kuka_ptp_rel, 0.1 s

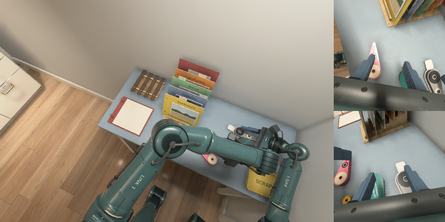R joints 54 6 -17 63 -110 92 -62, 596 -33 857, 4 81 -59, 100 -5 0, 64. L joints 113 -3 -115 76 -79 98 140, 487 31 894, 16 50 -85, 93 -36 -3, 62. Torso joints 264. Base. Camera 234 143 1567, 36 21 -91, 54 -84 2

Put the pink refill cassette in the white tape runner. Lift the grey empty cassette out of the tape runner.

R: PTP_REL {A1 1.11, A2 -0.16, A3 -0.36, A4 -1.76, A5 -0.46, A6 -0.72, A7 -0.26}
L: PTP_REL {A1 -0.58, A2 0.11, A3 0.24, A4 0.15, A5 1.56, A6 0.11, A7 4.16}
